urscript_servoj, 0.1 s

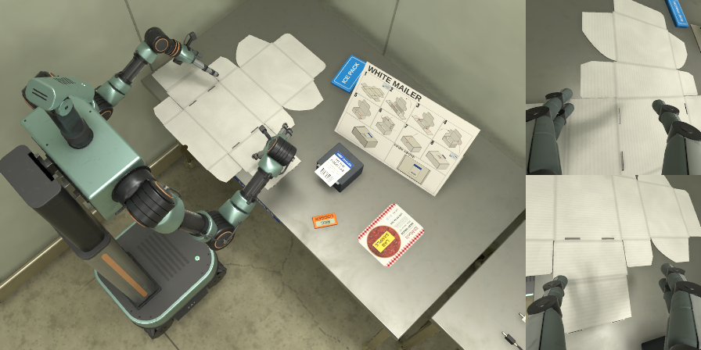R joints 16 14 102 44 -96 13, 544 -189 907, 27 50 -82, 96 -10 26, 126, tips 0 -75 146, 12 74 147, -12 74 147. L joints 15 11 99 31 -81 92, 600 216 888, 50 -34 -80, -12 -94 32, 113, tips 0 65 147, 12 -65 148, -12 -65 148. Torso joints 728. Base. Camera -42 -854 2672, 25 31 -92, 72 -69 -4
servoj([0.2729, 0.2412, 1.7722, 0.7688, -1.6752, 0.2292]) # right
rq_move(0) # right
set_thumb([0.000, -0.075, 0.146]) # right
set_index([0.012, 0.074, 0.147]) # right
set_middle([-0.012, 0.074, 0.147]) # right
servoj([0.2553, 0.1907, 1.7214, 0.5339, -1.4145, 1.6083]) # left
rq_move(26) # left
set_thumb([0.000, 0.065, 0.147]) # left
set_index([0.012, -0.065, 0.148]) # left
set_middle([-0.012, -0.065, 0.148]) # left
set_torso([0.728])
set_base([0.000, 0.000, 0.0000])

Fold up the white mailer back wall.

servoj([0.3121, 0.1767, 1.7053, 0.7212, -1.6791, 0.4673]) # right
servoj([0.3445, 0.2060, 1.5284, 0.6504, -1.3294, 1.6393]) # left
rq_move(27) # left
set_thumb([0.000, 0.065, 0.145]) # left
set_index([0.012, -0.064, 0.147]) # left
set_middle([-0.012, -0.064, 0.147]) # left
set_base([0.000, 0.000, -0.0001])
